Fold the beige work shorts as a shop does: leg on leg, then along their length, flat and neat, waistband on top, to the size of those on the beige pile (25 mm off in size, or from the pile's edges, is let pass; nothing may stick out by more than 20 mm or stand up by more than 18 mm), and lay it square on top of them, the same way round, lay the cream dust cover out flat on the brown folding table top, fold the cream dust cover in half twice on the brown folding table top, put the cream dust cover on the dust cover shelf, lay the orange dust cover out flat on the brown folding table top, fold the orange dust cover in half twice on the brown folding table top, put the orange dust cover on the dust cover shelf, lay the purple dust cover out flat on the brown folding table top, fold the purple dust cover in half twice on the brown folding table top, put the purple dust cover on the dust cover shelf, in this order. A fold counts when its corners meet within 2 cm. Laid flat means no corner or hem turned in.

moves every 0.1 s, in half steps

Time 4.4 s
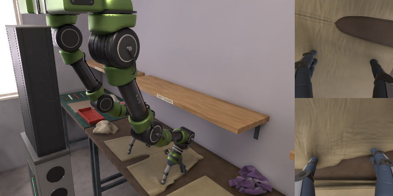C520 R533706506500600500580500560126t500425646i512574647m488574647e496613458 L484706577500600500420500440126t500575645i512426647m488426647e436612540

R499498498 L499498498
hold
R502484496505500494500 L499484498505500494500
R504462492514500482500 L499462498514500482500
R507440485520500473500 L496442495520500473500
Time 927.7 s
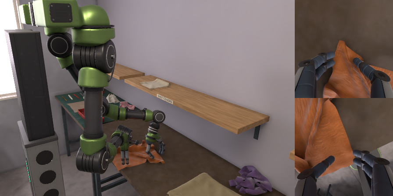C520 R464701539501600509512509401045t500468645i512530646m488530646e447630434 L513701550522598499415518450045t500531645i512470647m488470647e432621549

R479526515490500503500 L517528485495524521500
R487524509491500501500 L509522491496516515500
R494520505493500500500 L502520496498508511500
R496520501492500499500 L499518498499506508500
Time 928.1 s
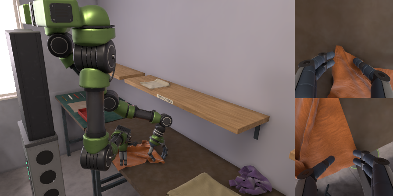C520 R462705541500600503512503401045t500468645i512530646m488530646e448630439 L515706548512599495409509459045t500532645i512469647m488470647e445613550

R497520502492500499500 L499520498499504508500
R498520501492500499500 L499518498499504508500
hold
R499508498 L497508500
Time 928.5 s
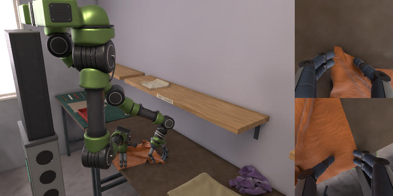C520 R462708541500600499512499401045t500469645i512530646m488530646e449631441 L515708548507600494408504461045t500532645i512470647m488470647e454606551

hold
L496506501500500500500
Rm500501501
Lt500501501
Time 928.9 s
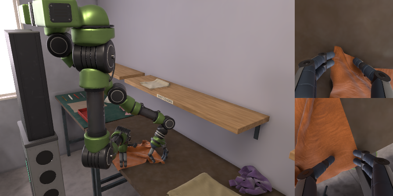C520 R462708541500600500512499401045t500469645i512531646m488530646e449631441 L515708548506600493408503462044t500531645i512470647m488469647e456604551

Rt500499501i500500501
Rt500503501i500497501m500496501 Lt500497501i500504500m500505500
Rt500511500i500489500m500488500 Lt500489501i500512500m500512500
Rt500512500i500488500 Lt500489500i500512500m500513500
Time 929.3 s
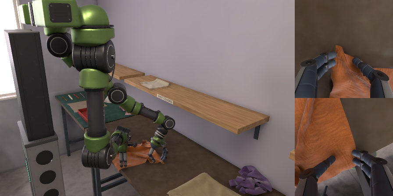C520 R462708541500600499512499401036t500473646i512525647m488527647e449631442 L514708548505600493408502462035t500528646i512476647m488476647e456604551

Rt500513500i500487500m500487500 Lt500488500i500512500m500513500
Rt500509500m500498500 Lt500487500i500505500m500506500
Rt500505499i500497499m500496499 L501508502t500494500i500505500m500506500
Rt500508497i500495498m500492498 Lt500494500i500505500m500505500
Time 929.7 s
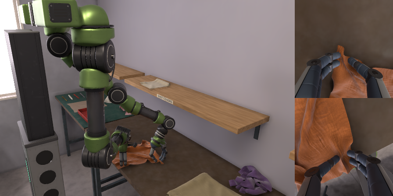C520 R462708541500600499512499401019t500482645i512516646m488520647e449631442 L515708548506600493408503462017t500518646i512484647m488484647e456604551

Rt500509497i500494498m500490498 Lt500496499i500502499m500503499
Rm500492498 Lt500492497i500504498m500505498
Lt500490496i500506497m500508497
Rt500503499i500497499m500495499 Li500505498
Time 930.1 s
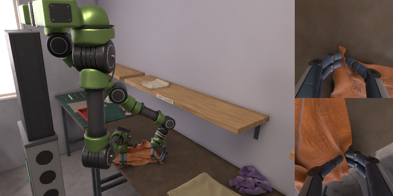C520 R462709540500600498512498401006t500489643i512511645m488512645e449631442 L515708548507600494408504462004t500510643i512490645m488488645e457603551

hold
Li500502500
R497498500i500497500 L492500499m500502500
L493498500t500498500
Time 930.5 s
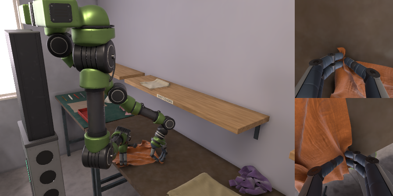C520 R462709540500600499512498401003t500490643i512510645m488510644e449631442 L515708548507600493408504462001t500509643i512490645m488491645e456604551

R498496501t500502500
Rm500498500 Lm500502500
Lt500498499i500503499
Rt500502500i500498500m500498500
Rm500498500 Lt500498500i500502500
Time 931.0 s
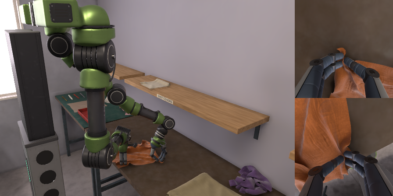C520 R462708541500600499512499401000t500491644i512508645m488508645e449631441 L515708548507600493408504461000t500508643i512491645m488492645e455605551

Rt500503500i500498500 Lt500499500
Rt500503499m500498500 Lt500498500i500502500
Rt500508497i500494498m500494498 Lt500493497i500506498m500506498
Rt500510495i500492497m500492497 Lt500491496i500509497m500508497
Ri500492497m500492497 Lt500490496m500509497
Rt500511495i500492497 L497498500
R500490497503498500500 L497492500503498493500
R503478493507498500500 L492480499505496486500t500490495i500509496
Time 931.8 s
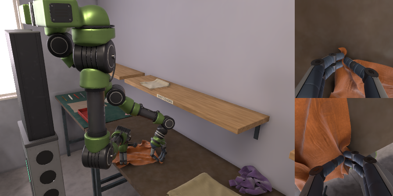C520 R462707541500600499512499401000t500493643i512507645m488507645e449631441 L515708548508599494408505461000t500507643i512493645m488493645e454606551

R504468492512496499500m500492497 L489468498507496483500m500509496
R503464490513496498500i500491496 L485460496508494480500i500508497
R504462492516496498500 L485458496508494480500
R506462491516496498500 L483460497508494480500
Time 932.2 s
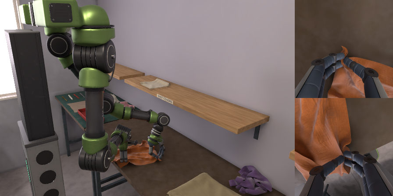C520 R463702539501600507514507401000t500493643i512508645m488507645e448630436 L513702548518598498410516459000t500507643i512493645m488493645e438618548

R507462493514496499500 L487460499509494479500
R507464493514496499500 L487462499508494480500
R504472495 L492470499505496484500
R500484497506498498500
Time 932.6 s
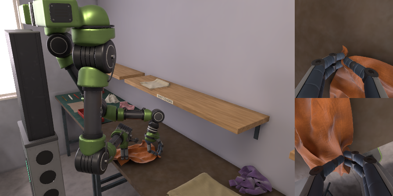C520 R464697539501599514516513402000t500493643i512508645m488507645e446629431 L512697548528596503414526457000t500507643i512493645m488493645e427624547

R499492498 L496492498
hold
hold
hold
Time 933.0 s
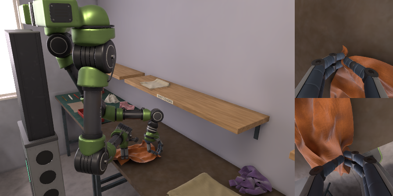C520 R464696539502599514517514402000t500493643i512508645m488507645e446629431 L512696548529596503414528457000t500507643i512493645m488493645e426624547

hold
hold
R497500500
R497502500
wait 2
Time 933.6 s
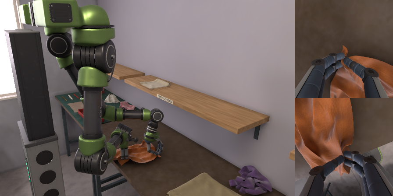C520 R464697539502599514517514402000t500493643i512508645m488507645e446629431 L512696548529596503414528457000t500507643i512493645m488493645e426624547

hold
R502486489499492496500 L495484514498488494500
R506472478497484492500 L494470526495476489500
R510458470496480488500 L491460539494468485500
R513454466495478486500 L491454541493464483500
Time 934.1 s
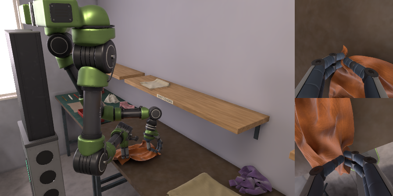C520 R465693536504599514523512404000t500493643i512508645m488507645e445628429 L512693551533594504420530449000t500507643i512493645m488493645e422626548

R511452465495476486500 L491454541493464483500
R514452465494474485500 L491454541493462483500
R521454468493472483500 L489454540491462484500
R529456472493468480500 L484456539491462487500
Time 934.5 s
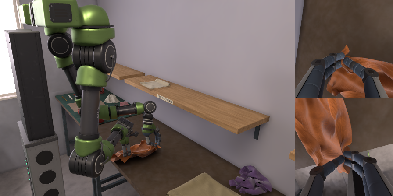C520 R468686531510599512537507407000t500494643i512507645m488506645e443627426 L511686558540591507435534432000t500507643i512493645m488493645e415628549

R533456474492466479500 L481456538491462487500
R534456475492464479500 L477458536489462488500
R534456475489464478500 L477456536489460488500
R537454476489462478500 L477456536489460488500
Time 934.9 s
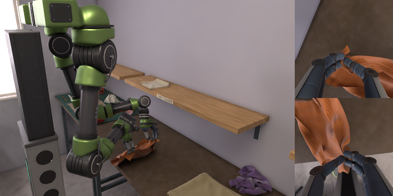C520 R473679527519598510554498416000t500494643i512507645m488506645e441627426 L508679564544589511452533419000t500507643i512493645m488493645e408629549

R537454476489462478500 L477454536491460487500
R537456476490464480500 L476456535491460487500
R536458481492466479500 L476458528490462490500
R537460486494466477500 L475460520489464491500
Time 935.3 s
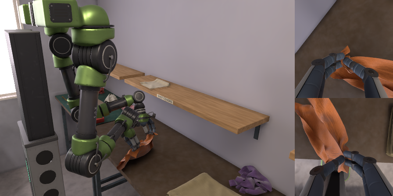C520 R480672523528595510569488429000t500494643i512507645m488506645e439627427 L504672570547587516474531409000t500507643i512493645m488493645e402630548

R539462489494466477500 L473460514487466492500
R541462492494468477500 L472460513487466492500
R541462492495468479500 L474460512487466492500
R540462493495468479500 L474462512487466492500
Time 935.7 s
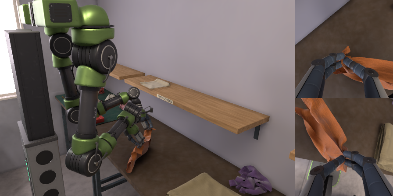C520 R486666522537592514578477443000t500494643i512507645m488506645e439628430 L500666572547586519492525403000t500507643i512493645m488493645e397631547

R540462493495468479500 L474462512487466492500
R541462495494468477500 L471462511487466492500
R541460495494468477500 L471460511487466492500
R541462495494468477500 L471460511487466492500
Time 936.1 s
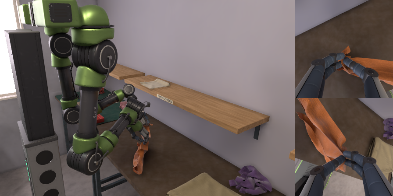C520 R493661521545588518584466458000t500494643i512507645m488506645e439629433 L496660574547586521511518402000t500507643i512493645m488493645e392631545

R542462499496472478500 L472462506489466491500
R544462506500474480500 L473462500489466491500
R543462511500478480500 L475462496489466488500
R542462514501478482500 L475460496489464488500
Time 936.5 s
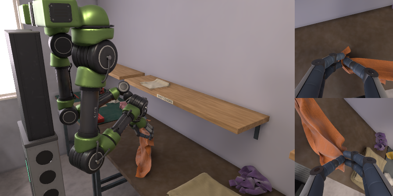C520 R500655522551582525585456471000t500494643i512506645m488506645e440629436 L492654575546585524530510405000t500507643i512493645m488493645e387631542

R542462514502480479500 L474462494488464487500
R542462514503480480500 L474462494486466488500
R542462514503480480500 L474462494486466488500
R543460516503480480500 L474460494487466489500
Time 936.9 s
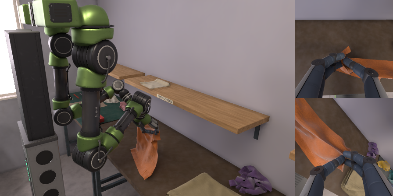C520 R507649524556576532583448480000t500495643i512506645m488506645e442630440 L489648574547584527548501412000t500507643i512493645m488493645e381631539

R543462516503480480500i500492497 L475460493489464488500
R539464513501480482500 L478462494489466488500
R527474510 L484472495493476490500
R515484504501492492500t500509496m500492497
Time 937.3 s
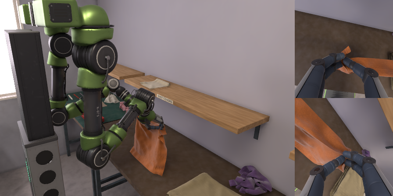C520 R514643527559571539579440488000t500494643i512506645m488506645e444631444 L485643574547583530563493422000t500507643i512493645m488493645e375630537

hold
hold
L497498500
hold
